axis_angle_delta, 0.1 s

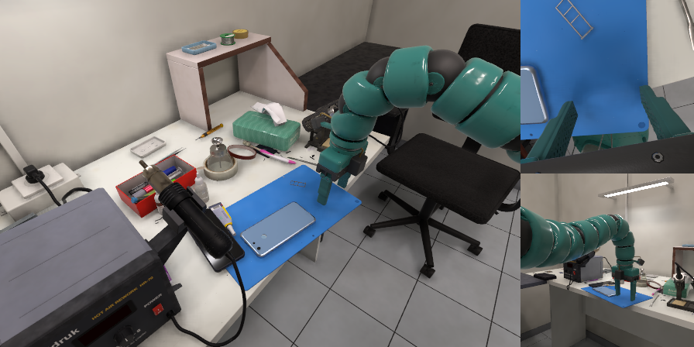R 531 257 30, 2 6 -100, 64 -77 -3, 70. Camera 75 454 472, 77 -6 -64, -9 -100 -2

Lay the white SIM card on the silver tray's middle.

position: -0.8 -1.5 -0.3; rotation: 0.38 -0.12 0.92 2.2
